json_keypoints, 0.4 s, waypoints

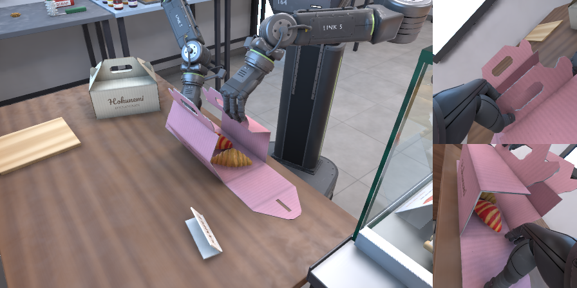R 586 -100 12, 3 1 -100, 94 34 3, 81, tips 13 -10 102, 18 88 105, 3 90 105, -11 90 102, -24 87 86. L 657 75 144, 2 -1 -100, -93 36 -2, 0, tips 14 -26 103, 18 -35 103, 5 -36 104, -10 -38 102, -23 -40 92. Base. Camera 1209 402 539, -66 -45 -60, -56 83 -1
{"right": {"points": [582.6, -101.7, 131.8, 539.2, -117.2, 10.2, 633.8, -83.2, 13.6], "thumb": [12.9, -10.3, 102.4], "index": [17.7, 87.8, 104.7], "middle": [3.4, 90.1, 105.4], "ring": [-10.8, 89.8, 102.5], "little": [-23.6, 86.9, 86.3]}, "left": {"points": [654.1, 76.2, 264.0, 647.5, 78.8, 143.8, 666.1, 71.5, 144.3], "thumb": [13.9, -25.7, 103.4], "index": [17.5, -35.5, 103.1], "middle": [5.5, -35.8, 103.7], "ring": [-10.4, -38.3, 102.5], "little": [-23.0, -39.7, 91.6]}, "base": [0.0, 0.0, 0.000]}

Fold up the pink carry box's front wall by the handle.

{"right": {"points": [584.0, -101.9, 122.9, 543.3, -116.2, 1.8, 629.8, -85.1, 4.0], "thumb": [13.7, -5.8, 103.3], "index": [17.8, 89.2, 104.1], "middle": [4.1, 87.2, 106.1], "ring": [-10.8, 90.0, 102.4], "little": [-23.8, 87.5, 85.9]}, "left": {"points": [697.4, 60.4, 208.1, 686.3, 64.6, 88.3, 705.0, 57.4, 88.0], "thumb": [16.5, -43.8, 97.4], "index": [15.3, -23.8, 96.5], "middle": [3.9, -31.0, 100.7], "ring": [-10.4, -38.2, 102.4], "little": [-21.9, -38.6, 91.4]}}
